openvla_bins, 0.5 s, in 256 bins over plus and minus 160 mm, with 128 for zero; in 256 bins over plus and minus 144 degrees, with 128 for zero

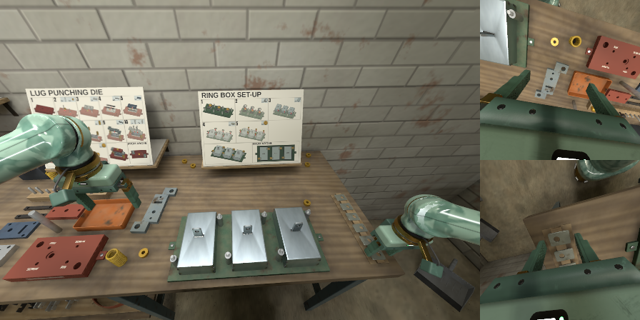R 425 278 499, -1 76 65, -100 2 -3, 56. L -337 116 435, -1 76 65, -100 3 -5, 110. Base. Camera 571, 0 -76 -65

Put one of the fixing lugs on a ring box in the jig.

128 135 133 128 128 128 37 128 128 128 128 128 128 255 128 128 128
